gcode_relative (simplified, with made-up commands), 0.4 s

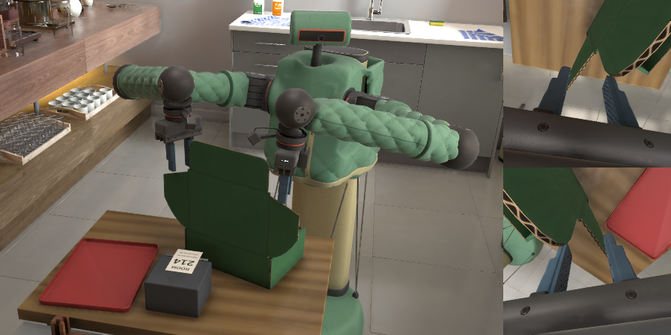R 869 1 271, 2 5 -100, 95 -32 0, 40. L 875 304 273, 2 -5 -100, -96 -30 -1, 40. Base. Camera 1974 843 884, -79 -45 -41, -51 86 3

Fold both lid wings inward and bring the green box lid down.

T1 G91 G1 X1.0 Y1.0 Z-28.0 A0.0 B0.1 C0.0 S39.9
T2 G91 G1 X1.6 Y-1.6 Z-27.1 A-0.1 B0.3 C-0.3 S40.1
